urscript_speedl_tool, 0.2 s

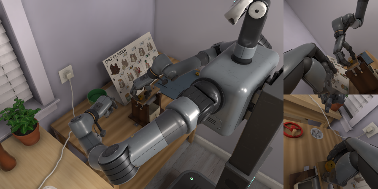R -1 900 914, 1 100 0, -99 1 -13, 32, tips 17 22 124, 26 71 124, 6 71 125, -13 41 67. L -128 845 792, 33 74 58, -36 67 -65, 0, tips 23 -44 80, 24 -48 124, 6 -44 75, -13 -40 67. Base. Camera 1090, 0 69 72, 100 0 0

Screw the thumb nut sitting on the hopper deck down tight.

speedl(in_tool([0.000, 0.000, 0.000, 0.02, -0.01, -1.99]), a=5) # right
rq_move(171) # right
set_thumb([0.000, 0.000, 0.000]) # right
set_index([0.000, 0.000, 0.000]) # right
set_middle([0.000, 0.000, 0.000]) # right
set_ring([0.000, 0.000, 0.000]) # right
speedl(in_tool([0.000, 0.000, 0.000, 0.00, 0.00, 0.00]), a=5) # left
rq_move(255) # left
set_thumb([0.000, 0.000, 0.000]) # left
set_index([0.000, 0.000, 0.000]) # left
set_middle([0.000, 0.000, 0.000]) # left
set_ring([0.000, 0.000, 0.000]) # left
set_base([0.000, 0.000, 0.00])
